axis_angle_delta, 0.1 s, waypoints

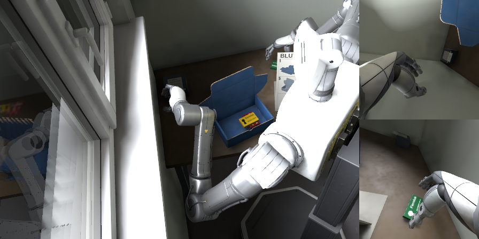R 455 -571 867, -5 21 -98, 97 26 0, 102, tips 9 -8 134, 25 110 135, 7 111 135, -12 111 131. L 607 102 1169, 69 17 -70, -42 88 -20, 40, tips 14 -23 134, 25 -79 135, 6 -79 136, -11 -79 131. Base. Camera -131 667 2373, 44 -36 -82, -78 -61 -15

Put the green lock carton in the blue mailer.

right position: 0.0 0.0 -4.6; rotation: -0.44 -0.14 0.89 0.7; gripper: 10.3; thumb: 0.0 0.0 0.0; middle: 0.0 0.0 0.0; ring: 0.0 0.0 0.0
left position: 0.0 0.0 0.0; gripper: 4.0; thumb: 0.0 0.0 0.0; index: 0.0 0.0 0.0; middle: 0.0 0.1 0.0; ring: 0.0 0.0 0.0
base: 0.0 0.0 0.0
